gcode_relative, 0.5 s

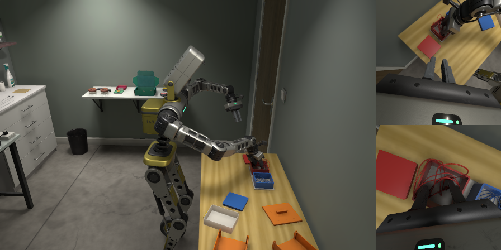R 571 39 843, 36 24 -90, 67 -74 7, 49. L 429 225 1058, 37 -44 -82, -77 -64 0, 16. Base. Camera 393 -1514 1801, -15 90 -41, 99 17 -1

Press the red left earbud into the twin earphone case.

T1 G91 G1 X-0.4 Y-5.4 Z-12.1 A-5.9 B5.5 C1.0 S49.4
